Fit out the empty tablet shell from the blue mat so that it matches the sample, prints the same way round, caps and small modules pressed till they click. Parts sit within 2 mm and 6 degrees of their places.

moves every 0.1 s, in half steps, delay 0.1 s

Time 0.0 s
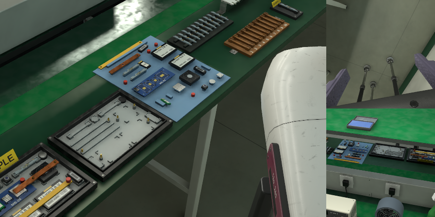C542 R639702510500600499600500494110e685658433

hold
B503499504
B512497514
B525494529
B538492543
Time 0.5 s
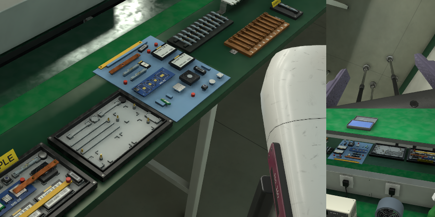C542 R635702516500600500600500498110e683658441

B548490555
B555489563
B560488569
B563488572
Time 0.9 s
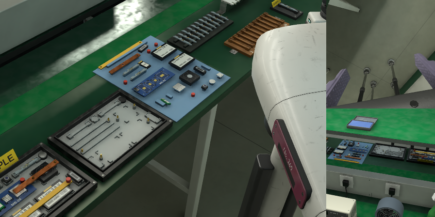C542 R610702543500600499599500516110e671658477

B563489572
B560489569
B554490563
B545491553
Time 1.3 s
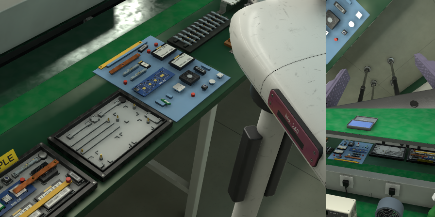C542 R577702568500600499593500536110e650658516

B535493541
B523495527
B511497513
hold
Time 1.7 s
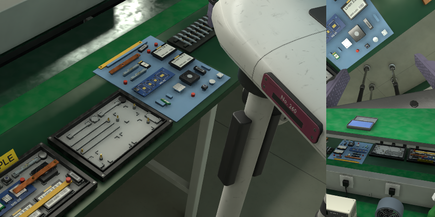C542 R561702576500600499590500544110e638658531

hold
hold
hold
hold
